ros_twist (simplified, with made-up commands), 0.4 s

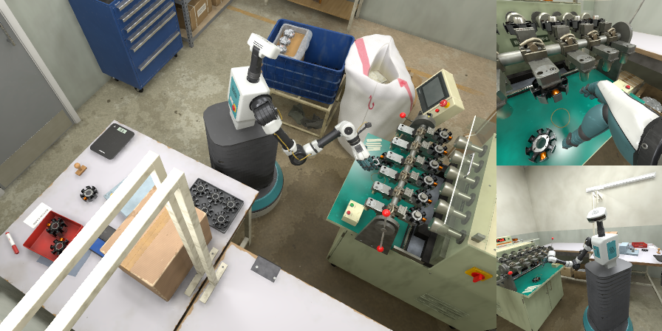R 559 -478 868, 57 -15 -81, -17 -98 7, 96, tips 15 -12 123, 21 105 124, 4 105 125, -12 106 121, -27 100 104. Base. Camera -397 -1249 2469, 17 50 -85, 95 -32 0

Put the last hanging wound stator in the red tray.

twist: {linear: {x: 0.118, y: -0.085, z: 0.006}, angular: {x: 0.01, y: 0.01, z: -0.08}}
gripper: {position: 0.096}
thumb: {thumb_x: 0.000, thumb_y: 0.000, thumb_z: 0.000}
index: {index_x: 0.000, index_y: 0.000, index_z: 0.000}
middle: {middle_x: 0.000, middle_y: 0.000, middle_z: 0.000}
ring: {ring_x: 0.000, ring_y: 0.000, ring_z: 0.000}
little: {little_x: 0.000, little_y: 0.000, little_z: 0.000}
cmd_vel: {linear: {x: 0.000, y: 0.000}, angular: {z: 0.000}}
